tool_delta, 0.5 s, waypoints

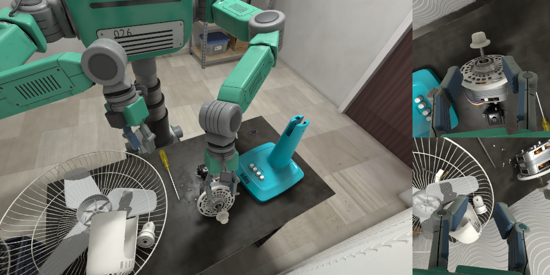R -139 408 321, 19 97 -17, 90 -24 -37, 36. L 72 494 241, 10 93 -34, -96 1 -27, 54. Base. Camera 649, 5 75 66, 100 -6 0

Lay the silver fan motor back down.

R500500500 L476500454500500500506 B500500500
